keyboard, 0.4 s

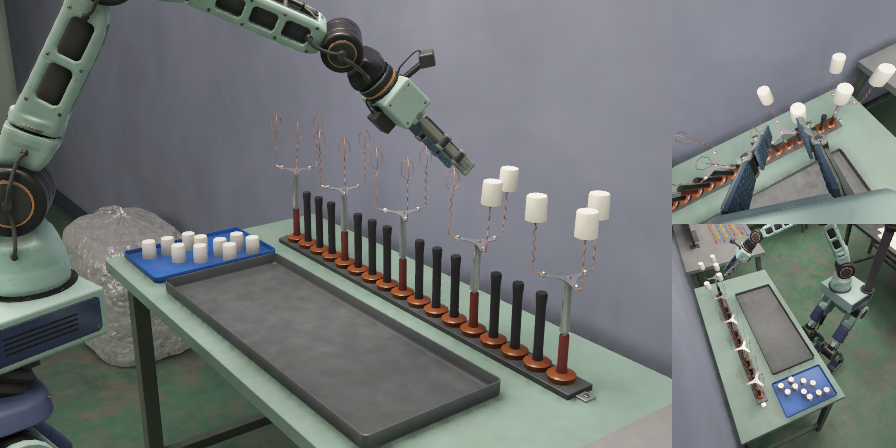R 191 334 1328, 66 71 24, 35 -1 -94, 46. Base. Camera 696, -1 32 95, 100 2 0

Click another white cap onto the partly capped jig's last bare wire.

> a62 f24 w66 k1 q8
